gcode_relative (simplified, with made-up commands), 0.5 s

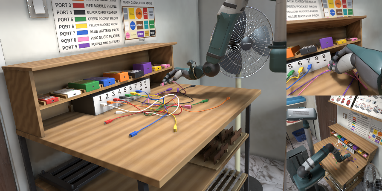R 15 698 854, -51 68 -53, 66 70 26, 1, tips 16 39 124, 23 53 125, 6 57 125. Base. Camera -1024 7 1117, 75 61 -25, 61 -79 -8

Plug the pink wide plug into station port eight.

G91 G1 X0.0 Y0.0 Z0.0 A0.0 B0.0 C0.0 S0.0
M100 (thumb) -1.1 -0.1 -0.6
M100 (base) -58.9 0.0 -0.1
